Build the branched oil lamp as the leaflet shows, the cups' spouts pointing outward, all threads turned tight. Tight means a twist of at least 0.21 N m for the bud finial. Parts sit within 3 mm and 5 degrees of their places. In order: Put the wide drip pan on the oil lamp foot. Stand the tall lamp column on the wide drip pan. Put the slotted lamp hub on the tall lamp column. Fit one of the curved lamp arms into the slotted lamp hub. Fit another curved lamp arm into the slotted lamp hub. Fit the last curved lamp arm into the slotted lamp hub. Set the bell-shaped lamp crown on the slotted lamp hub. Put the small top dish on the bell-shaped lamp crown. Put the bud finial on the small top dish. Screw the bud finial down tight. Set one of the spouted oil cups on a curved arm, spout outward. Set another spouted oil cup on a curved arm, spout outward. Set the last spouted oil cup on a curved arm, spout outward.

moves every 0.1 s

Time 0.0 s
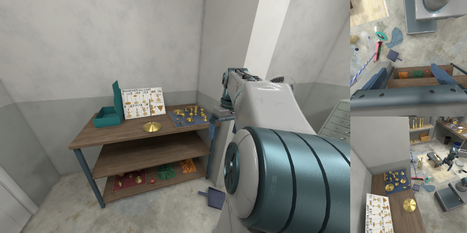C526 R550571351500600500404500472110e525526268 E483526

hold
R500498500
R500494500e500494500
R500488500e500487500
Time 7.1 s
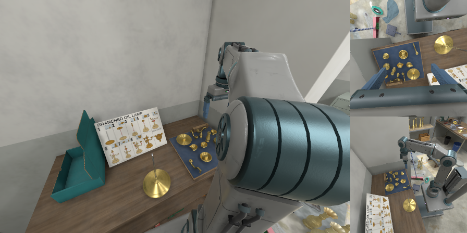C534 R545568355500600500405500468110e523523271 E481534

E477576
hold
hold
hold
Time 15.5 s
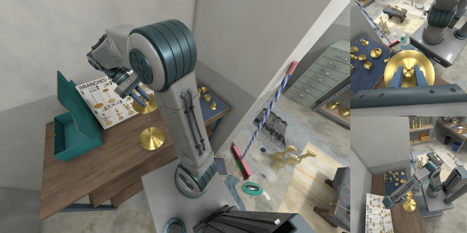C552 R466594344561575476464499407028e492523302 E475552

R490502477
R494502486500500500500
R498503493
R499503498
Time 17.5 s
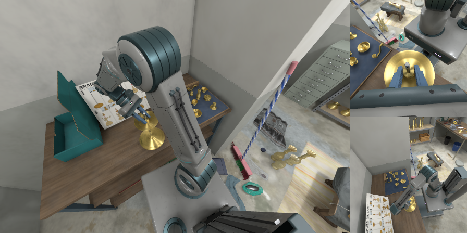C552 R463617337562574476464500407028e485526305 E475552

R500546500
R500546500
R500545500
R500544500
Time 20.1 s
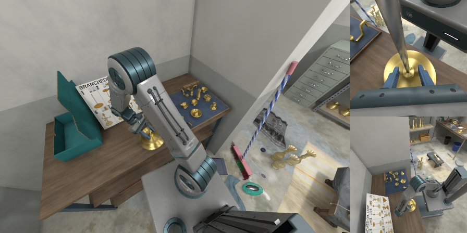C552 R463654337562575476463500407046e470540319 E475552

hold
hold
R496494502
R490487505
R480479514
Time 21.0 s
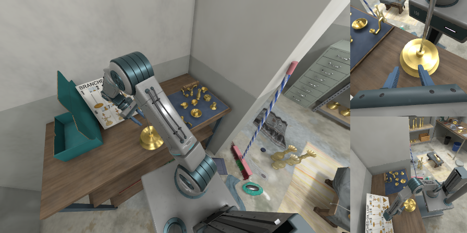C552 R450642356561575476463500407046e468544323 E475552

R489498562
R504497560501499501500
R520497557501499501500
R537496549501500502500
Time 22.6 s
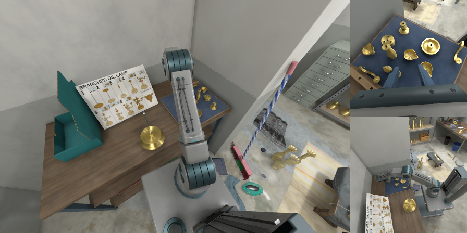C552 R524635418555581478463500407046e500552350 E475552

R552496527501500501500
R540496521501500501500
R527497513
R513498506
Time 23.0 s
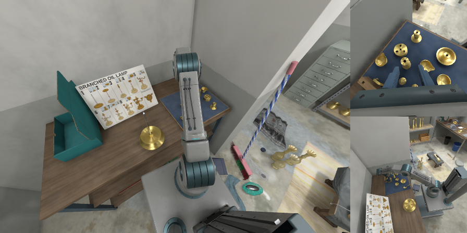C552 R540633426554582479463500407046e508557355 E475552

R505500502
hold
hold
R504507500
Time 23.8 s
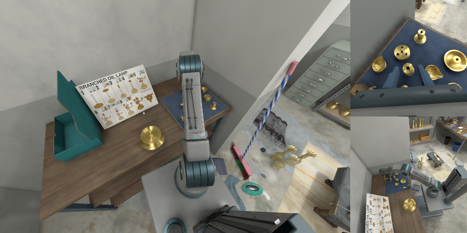C552 R547643425553582479464500407046e512560356 E475552

R511517497
R506509498
hold
hold
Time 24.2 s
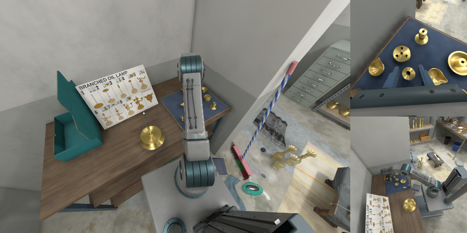C552 R549647424553582479464500407046e513561357 E475552

R499500500500500500460
R500500500500500500460
R500500500500500500469
hold
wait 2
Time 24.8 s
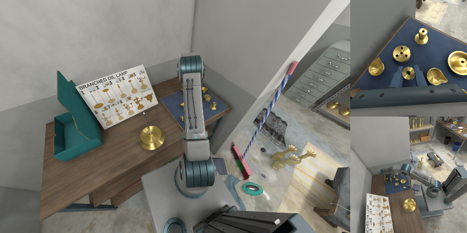C552 R549647424553582479464500407025e513561357 E475552

R500490500
R498478499
R491461492
R481450483
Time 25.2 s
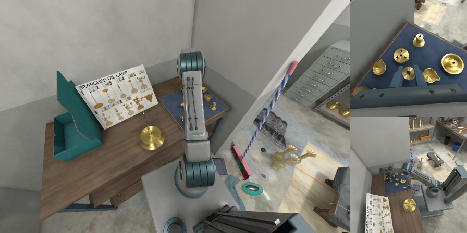C552 R546636422553582480464500407025e512556354 E475552

R471449475
R464455468
R459462464
R456467461
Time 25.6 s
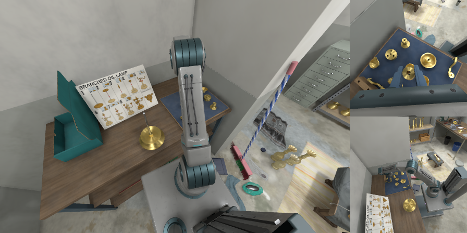C552 R533620411553582480465500407025e507541340 E475552

R454473459
R453476458
R452477457
R452478458
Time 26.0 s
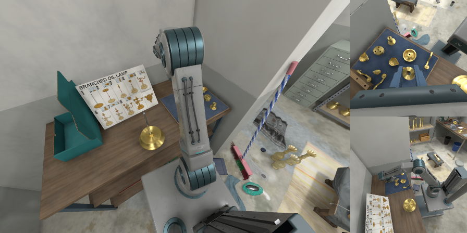C552 R511608391553582480464500407025e501531325 E475552

R453478458
R452478458
R452478457
R452478457
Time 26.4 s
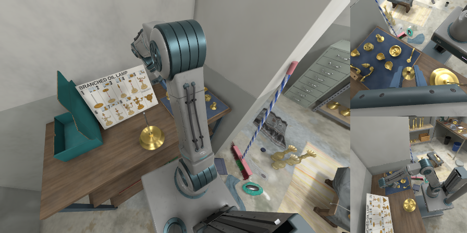C552 R493600376553582480464500407025e499525312 E475552

R453478458
R452478458
R452478458
R452478458
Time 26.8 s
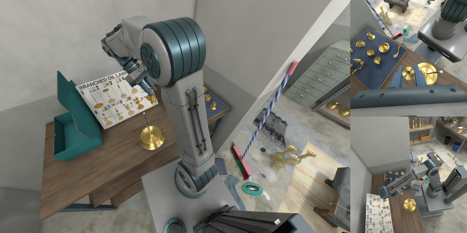C552 R470590356553582480464500407025e496522304 E475552

R453479458
R457480461
R467484470
R478490481
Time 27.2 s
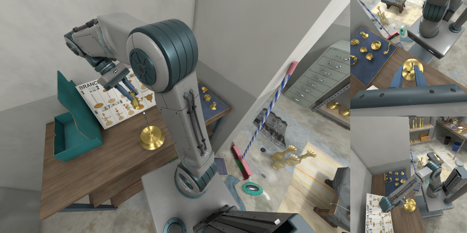C552 R454583342553582480465500406025e492522301 E475552

R489495491
hold
hold
R500499500
R502499499
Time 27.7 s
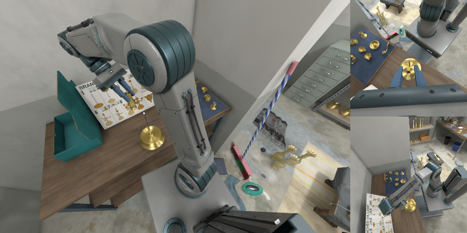C552 R452582341553582480464500407025e491523300 E475552

R513500495500501500500
R524500491
R527500490
R522501491
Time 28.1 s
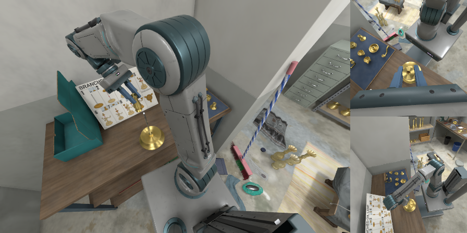C552 R459583338553582479463500407025e497520295 E475552

R514501495
R507501498
R503502499
R500503500
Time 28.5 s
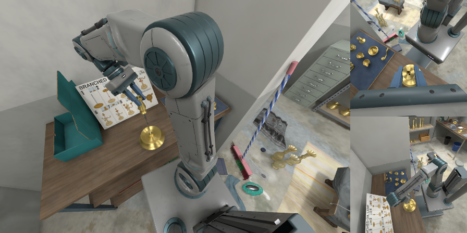C552 R464584336553582479463500407025e500519293 E475552

R500503500
R500504500
R500504500
R500504500
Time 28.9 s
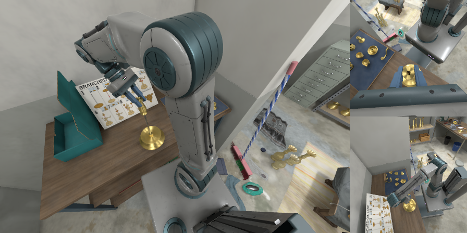C552 R464586336553582479463500407025e499519293 E475552

hold
hold
hold
R500508500
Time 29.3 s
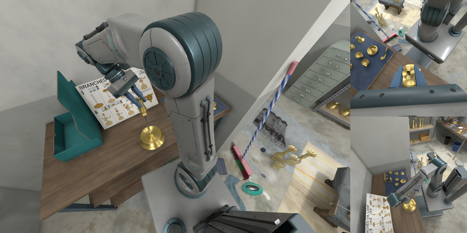C552 R464587336553582479463500407025e499519293 E475552

R500520500
R500534500
R499543500
R500548499
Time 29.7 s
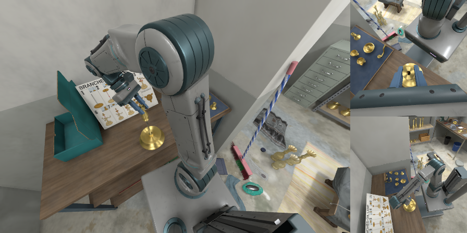C552 R464598336553582479463500407025e497520296 E475552

R500549499
R500549499
R500549499
R500545499
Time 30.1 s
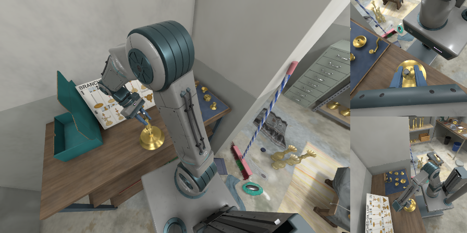C552 R464622336553582479464500407025e490524303 E475552

R500539499
R500527499
R500515499
R500505499
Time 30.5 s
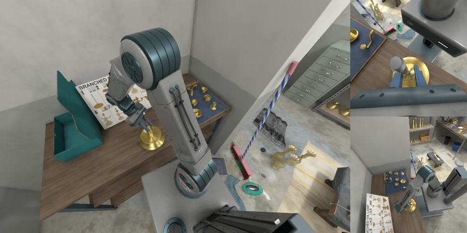C552 R464634336553582479464500407026e485527308 E475552

hold
hold
R500499500
hold
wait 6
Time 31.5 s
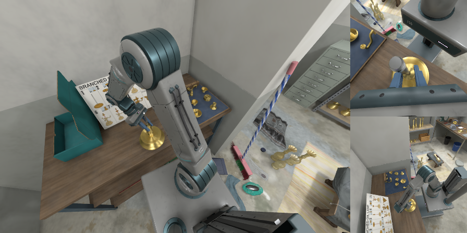C552 R464634336553582479463500407025e485527308 E475552

R500500500500500500521
hold
hold
hold
R499498500
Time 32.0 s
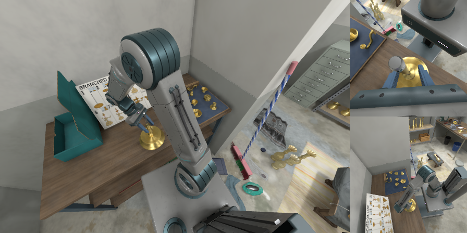C552 R464634336553582479463500407046e485527309 E475552

R495493501
R490484503
R484466506
R482450507500499500500
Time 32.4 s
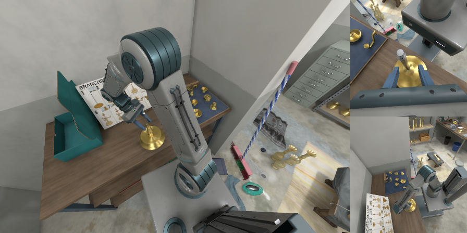C552 R460627338553582479464500407046e486526307 E475552

R489440505500498500500
R496437502500497500500
R501435501500496500500
R504435503500495500500
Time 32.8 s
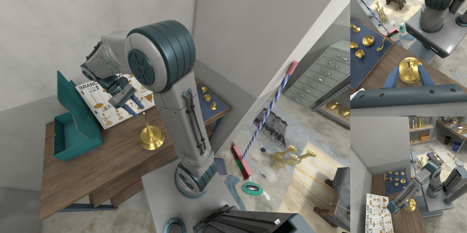C552 R457600339553583482467500405046e492522300 E475552

R511437509500493500500
R520443517500492500504
R532454526500490500500
R542467534500487500506
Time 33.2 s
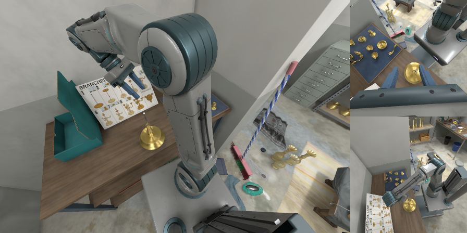C552 R465576345554583488479500402050e499519295 E475552

R549481539500486500500
R552492541500486500503
R552498541501486500500
R552500542501486501504
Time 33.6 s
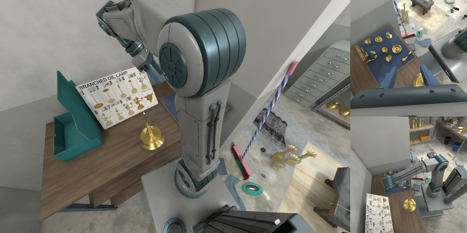C552 R484571360554584497496499400057e506518291 E475552

R552500542501486501500
R552500542501486501503
R552501542500487501500
R552502542500487500504
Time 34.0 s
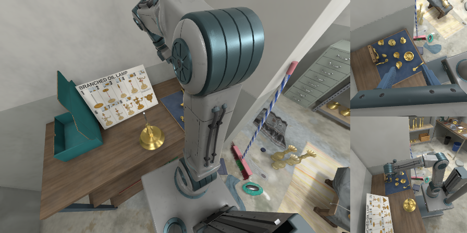C552 R509571379552585509518499402064e510517292 E475552

R551506543501486500500
R550512541501486501503
R549520539501487501500
R545530537500488501500
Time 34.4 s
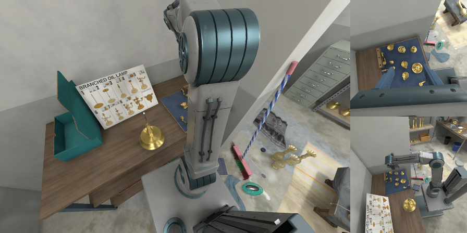C552 R530576396548586519537500407071e512518298 E475552

R539540532500489501500
R534548528501490501504
R528555523501492501500
R522560518500493500500
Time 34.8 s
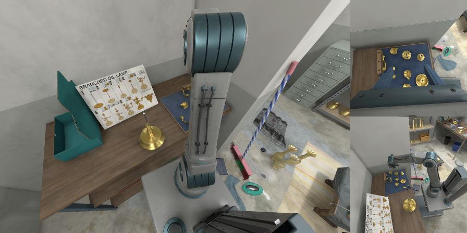C552 R544592407544586524548500413075e514521308 E475552

R518563515500494500500
R516563513501495501500
R515564513501495501500
R515563513500495501503
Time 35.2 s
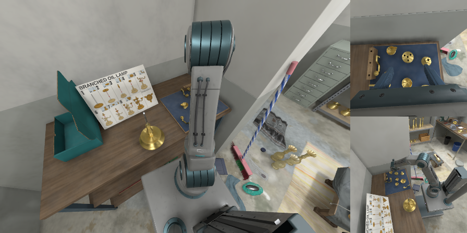C552 R553621414542586528556500417075e516527322 E475552

R515562513500495501500
R514557511500495501500
R510544508
R506528505501498500500
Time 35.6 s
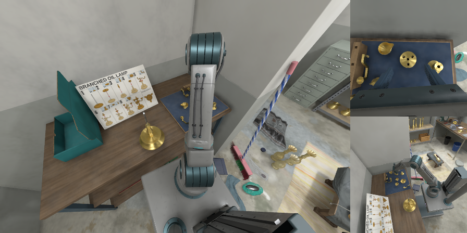C552 R559643418539587530561500421078e518537336 E475552

R502513502
hold
hold
hold
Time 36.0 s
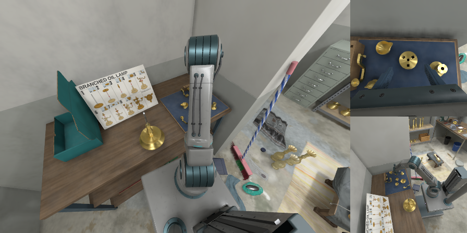C552 R560648419539586531562500422078e518538338 E475552

R504507503
R508516507
R512525510
R513527511
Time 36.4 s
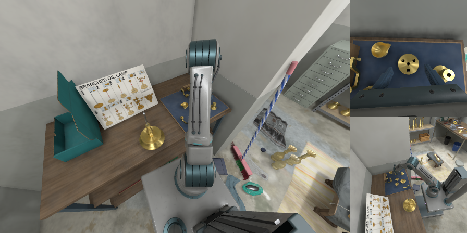C552 R563654422539587531562500422078e519542342 E475552

R512524509
R508518507
R504510503
hold
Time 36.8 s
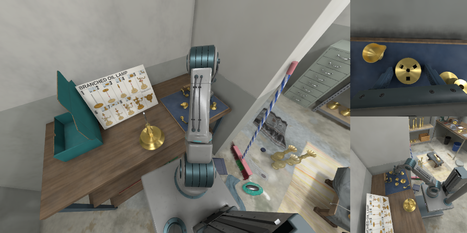C552 R567662424539586531562500422078e521549348 E475552

hold
R500499500500500501460
R500500500500500501460
R501500500500500500460
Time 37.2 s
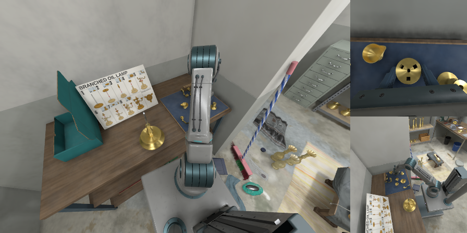C552 R567662424538587531562501422059e522548348 E475552

R500500500500500500490
R500500500500500500490
R500500500500500500490
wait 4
R500491500
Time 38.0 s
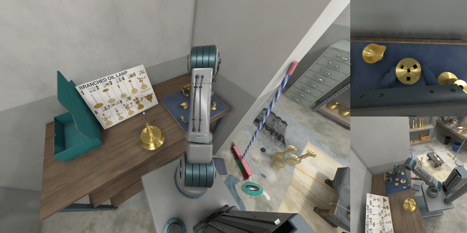C552 R567662424539587531562500422059e522548348 E475552

R498480499
R487466495500504500500
R473458489500509499500
R458462485500514499500
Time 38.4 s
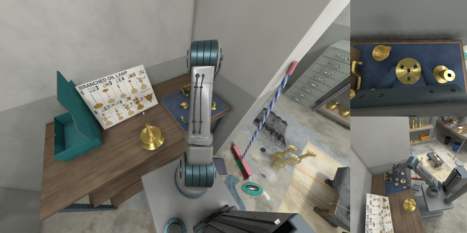C552 R561650422540587529557500418059e518541341 E475552

R450470481500518500500e460485481
R446475479500520500500
R444475478500520500500
R445475477500519500500
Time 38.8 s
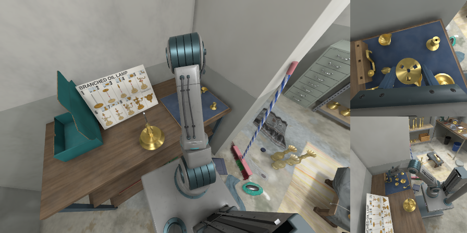C552 R542640415546587519536501407059e503536333 E475552

R445476477499519500500
R446476475499520500500
R446476473500520500500
R448474470500520499500
